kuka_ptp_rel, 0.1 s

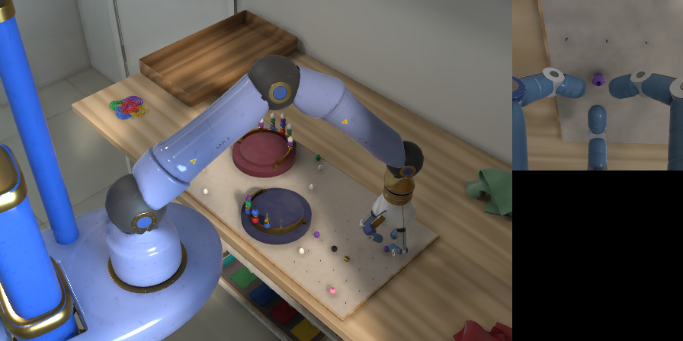R joints 7 48 -16 88 16 47 -105, 561 -161 40, 0 0 -100, 25 97 0, 25, tips 0 -20 132, 17 10 132, -18 10 132. Torso joints 528. Base. Camera -158 -833 1141, 36 64 -68, 86 -50 -1

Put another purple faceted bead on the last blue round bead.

PTP_REL {A1 0.14, A2 0.75, A3 0.28, A4 -0.07, A5 0.11, A6 -0.72, A7 -0.03}
GRIP(24.6)
